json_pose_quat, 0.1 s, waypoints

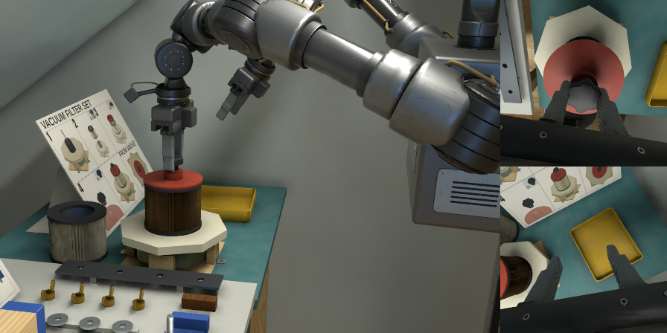R 545 -253 275, 53 -10 -84, -18 -98 0, 62. L 598 -12 215, 0 0 -100, -6 -100 0, 35. Base. Camera 207 1125 575, 19 -94 -29, -98 -21 4
{"right": {"position": [0.545, -0.253, 0.275], "rotation": [0.027, 0.955, -0.088, 0.282], "gripper": 0.062}, "left": {"position": [0.598, -0.012, 0.215], "rotation": [0.001, 1.000, -0.031, 0.000], "gripper": 0.035}, "base": [0.000, 0.000, 0.000]}

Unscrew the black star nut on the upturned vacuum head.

{"left": {"position": [0.599, -0.013, 0.215], "rotation": [0.001, 0.999, -0.046, 0.000], "gripper": 0.057}}
